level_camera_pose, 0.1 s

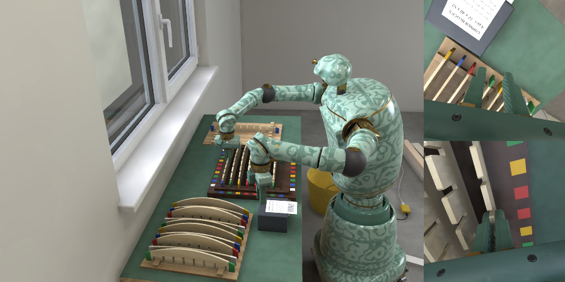R 22 938 1646, 1 100 -1, -98 1 19, 5. L 125 836 1182, 1 100 -1, 20 -1 -98, 25. Base. Camera 1001, -3 45 89, 100 6 0
R505734661501600499402501519005 L531709546501600499520499402025 B500500500

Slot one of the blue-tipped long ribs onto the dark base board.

R505735661501600499402501519025
